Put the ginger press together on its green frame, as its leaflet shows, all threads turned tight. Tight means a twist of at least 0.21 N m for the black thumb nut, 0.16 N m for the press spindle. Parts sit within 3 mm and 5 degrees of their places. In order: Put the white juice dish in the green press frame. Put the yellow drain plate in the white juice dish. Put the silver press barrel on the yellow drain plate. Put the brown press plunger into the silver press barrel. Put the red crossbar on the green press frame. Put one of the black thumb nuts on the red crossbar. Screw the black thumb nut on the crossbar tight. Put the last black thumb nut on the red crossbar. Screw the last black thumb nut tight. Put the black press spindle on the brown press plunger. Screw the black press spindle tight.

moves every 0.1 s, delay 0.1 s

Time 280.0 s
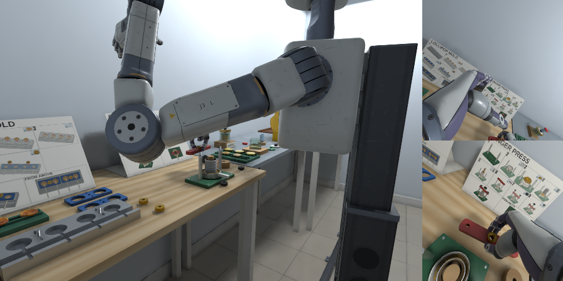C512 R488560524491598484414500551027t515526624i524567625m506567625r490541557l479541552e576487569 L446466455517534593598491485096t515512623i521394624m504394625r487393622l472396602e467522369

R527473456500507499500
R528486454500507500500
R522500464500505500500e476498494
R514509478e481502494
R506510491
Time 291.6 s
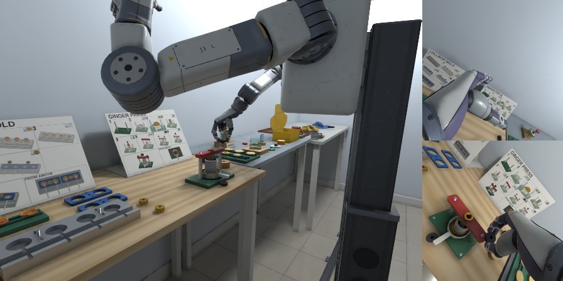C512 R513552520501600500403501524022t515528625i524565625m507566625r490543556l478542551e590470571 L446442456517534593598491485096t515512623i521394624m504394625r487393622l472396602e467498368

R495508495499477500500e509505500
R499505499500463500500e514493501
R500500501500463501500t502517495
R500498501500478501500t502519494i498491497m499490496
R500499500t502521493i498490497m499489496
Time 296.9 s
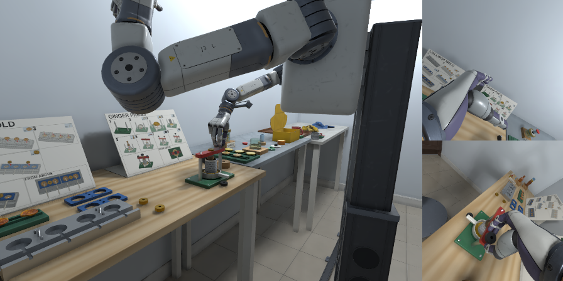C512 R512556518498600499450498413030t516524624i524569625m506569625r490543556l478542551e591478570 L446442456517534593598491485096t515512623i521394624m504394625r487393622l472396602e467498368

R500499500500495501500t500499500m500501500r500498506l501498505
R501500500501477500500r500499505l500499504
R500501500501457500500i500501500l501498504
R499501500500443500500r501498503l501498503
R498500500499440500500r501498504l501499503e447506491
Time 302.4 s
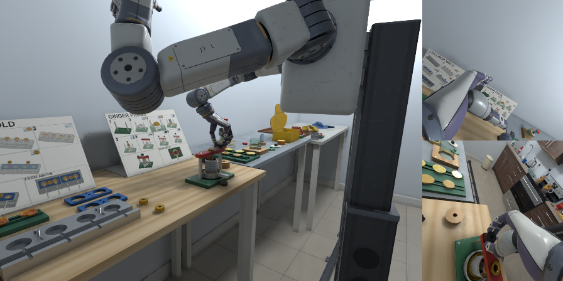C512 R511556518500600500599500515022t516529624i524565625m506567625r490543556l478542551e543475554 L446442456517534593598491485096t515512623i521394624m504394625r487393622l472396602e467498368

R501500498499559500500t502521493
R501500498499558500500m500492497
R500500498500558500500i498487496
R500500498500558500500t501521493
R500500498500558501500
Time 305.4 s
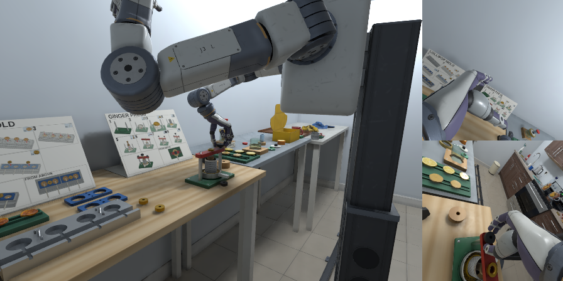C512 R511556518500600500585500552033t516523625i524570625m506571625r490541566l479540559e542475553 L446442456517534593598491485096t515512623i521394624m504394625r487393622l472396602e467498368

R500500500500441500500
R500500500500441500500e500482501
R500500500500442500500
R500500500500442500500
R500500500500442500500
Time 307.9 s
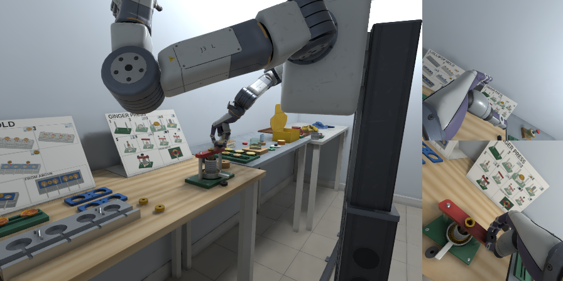C512 R511557518500600499418501557022t514529624i524564625m506566625r491540558l479540553e580479569 L446442456517534593598491485096t515512623i521394624m504394625r487393622l472396602e467498368

R500500501501560499500r499501499e443517479
R500500501501559499500e443499478
R501500500501559499500e445484477
R501499500501559498500t502519494i499492497m500491497r500501499l500501499e451473478
R501499500500559498500t502517495i499493498m500492498e460468479
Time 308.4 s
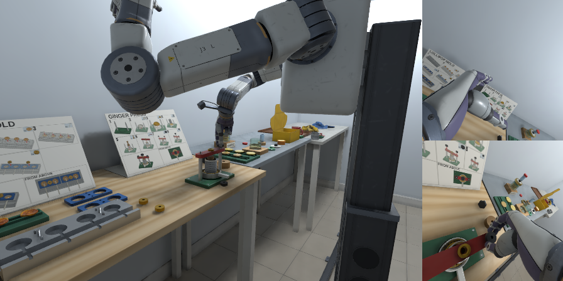C512 R511557518500600499502501600022t515529624i524565625m506567625r490541557l479541552e553482559 L446442456517534593598491485096t515512623i521394624m504394625r487393622l472396602e467498368

R501499500500559499500t502515496m500493498r500501499e470472482
R502499500500559500500t502516495m499492497r500501499
R502499500500559500500t502519494i498491497m499490496e498505498
R502500500500560500500t501515495i498492498m500492497
R501499499500559499500t500518494i498491497m500492497
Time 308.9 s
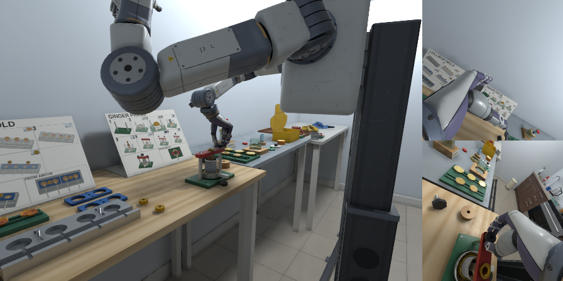C512 R511557518500600500589500545022t516529624i524565625m506567625r490543556l478541551e542475553 L446442456517534593598491485096t515512623i521394624m504394625r487393622l472396602e467498368

R501499499499559500500t501520494m500491497
R501499498499559500500t500516496i499493498m500493498
R501499498500559500500t500518495i499491498m500492498
R501500498500558500500t500520493i498490497m499491496
R501500498500558500500t501523492i498489497m499490496
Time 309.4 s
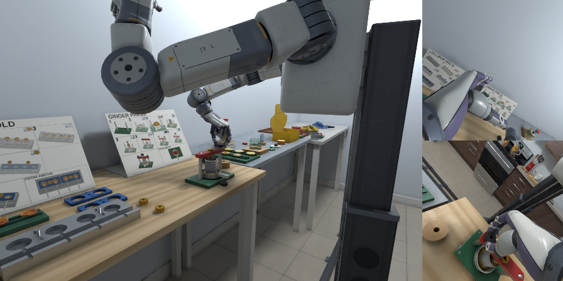C512 R511557519501600500592499460022t516529624i524565625m507567625r490543556l478541551e551479558 L446442456517534593598491485096t515512623i521394624m504394625r487393622l472396602e467498368

R500499498500559501500
R500499498500559501500
R500499498500559501500
R499499498500559501500t500521493i498490497m500491497
R499500498500559500500t500510498i499495499m500496499
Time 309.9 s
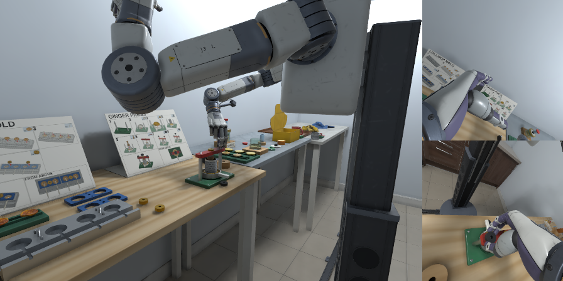C512 R511557519501600500517500402022t516529624i524565625m506566625r490543556l478541551e572481567 L446442456517534593598491485096t515512623i521394624m504394625r487393622l472396602e467498368

R499500498500558500500t501500500i500501500m500501500
R499499498499545501500t500498500i500503500m500502500
R499499499499524501500t500497500i500505500m500504500e518492502
Rt500498499m500504500
Rm500502500
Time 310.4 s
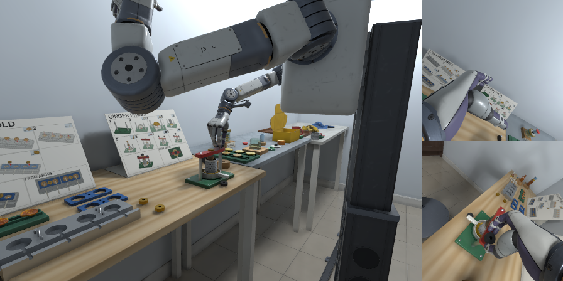C512 R511556518500600499450499414031t515524625i524569625m506570625r490543556l478541551e590478570 L446442456517534593598491485096t515512623i521394624m504394625r487393622l472396602e467498368

hold
Rt501500500m500499500
hold
hold
R500501500t500499500r500499501l500499501
Rt499499500m500501500r500499502l501497503
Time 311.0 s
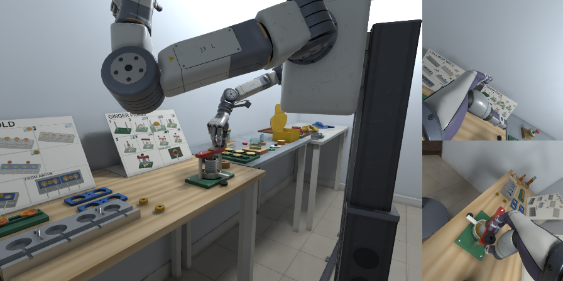C512 R511556518500600499450499413032t516523624i524570625m506570625r490543556l478541551e590478570 L446442456517534593598491485096t515512623i521394624m504394625r487393622l472396602e467498368

Ri500501500r500498506l500498505
Rr500499504l500499504
Rl500500502
R500500500501495500500r500501504l500501503
R500500501501478500500
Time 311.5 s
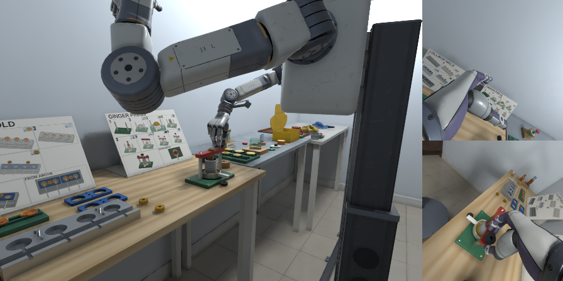C512 R511557518501600499450500413033t515523624i524571625m506571625r490541561l478539556e590478570 L446442456517534593598491485096t515512623i521394624m504394625r487393622l472396602e467498368

R500500500500459500500
R499500500499446500500r500500502l501500501
R499500499499441500500r500499501
R499500500500440500500
R500499500500441500500r500499501l500499501
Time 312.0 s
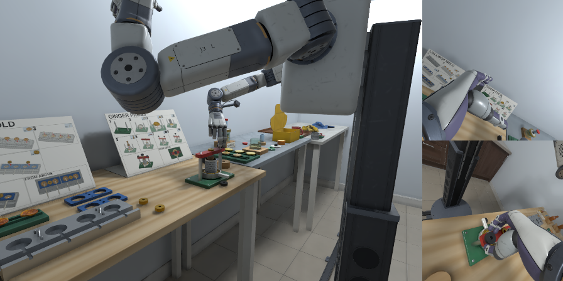C512 R511557518500600499522499402033t515523624i524571625m506571625r490541565l479540559e576481568 L446442456517534593598491485096t515512623i521394624m504394625r487393622l472396602e467498368

R500500500500441500500e450498483
R500500500500441500500
R500500500501441500500
R500500501501440500500
R500500501501441500500
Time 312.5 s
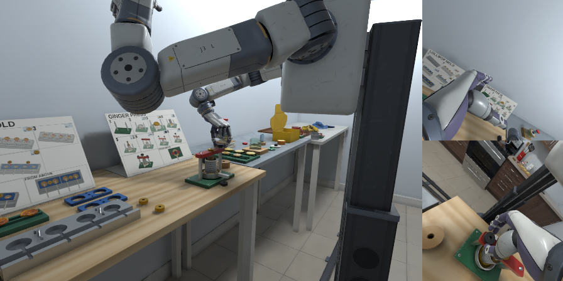C512 R511557518500600499593500463033t515523624i524571625m506571625r490540566l478539560e554481560 L446442456517534593598491485096t515512623i521394624m504394625r487393622l472396602e467498368

R500500501500441500500
R500500500500441500500e477481487
R500500499500441500500e478474487
R499499500501441501500
R500500500500442500500
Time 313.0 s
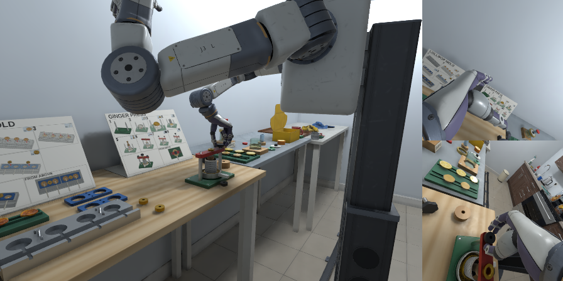C512 R511557518500600499582500557033t515523624i524571625m506571625r490540566l478539560e542474553 L446442456517534593598491485096t515512623i521394624m504394625r487393622l472396602e467498368

R500500500500441500500
R501500500500442500500
R500500500500442500500
R500500500500441500500e520485514
R500500500499441500500e534495521
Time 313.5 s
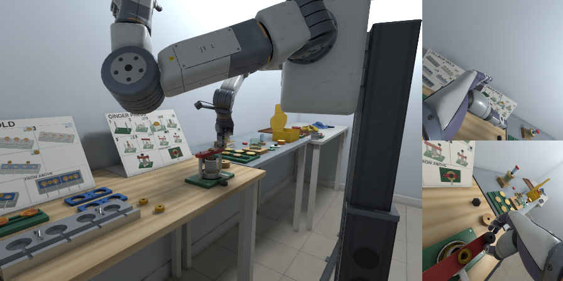C512 R511557518501600500499500600033t515523624i524571625m506571625r490540566l478539560e543466554 L446442456517534593598491485096t515512623i521394624m504394625r487393622l472396602e467498368

R501500500499441501500e552507529
R501500500499442501500e567517532
R501500500499441501500e580523530 Le500499500
R500500501500442501500e586522524
R500500502500442502500t500505500i500495500m500495500e578513514
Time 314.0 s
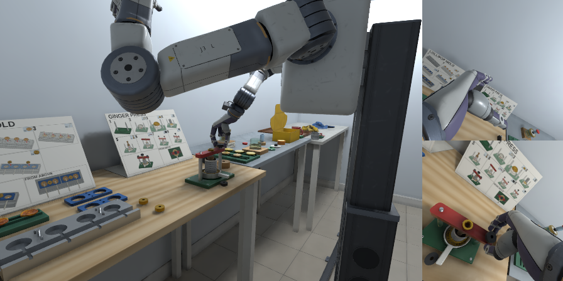C512 R512557518502600499416502554033t515523624i524571625m506571625r490540566l478539560e567469567 L446442456517534593598491485096t515512623i521394624m504394625r487393622l472396602e467497368

R499500502500443502500
R499500501499446501500i500495500m500501500
R499499501499462501500t500504500i499500500m500502500
Ri500501500
Rt500502499i500498499m500498499
